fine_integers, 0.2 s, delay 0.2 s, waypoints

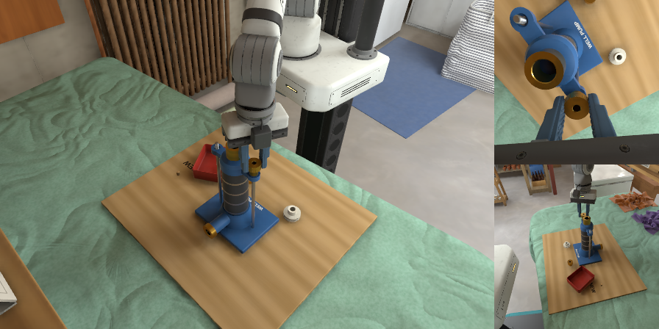R 493 342 1032, 0 0 -100, -94 34 0, 27. Camera 814 734 1538, -43 -56 -71, -79 61 0
49265,34234,103182,18032,-25715,35,2685

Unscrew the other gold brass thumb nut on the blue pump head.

49246,34328,103209,25045,-18957,-92,15
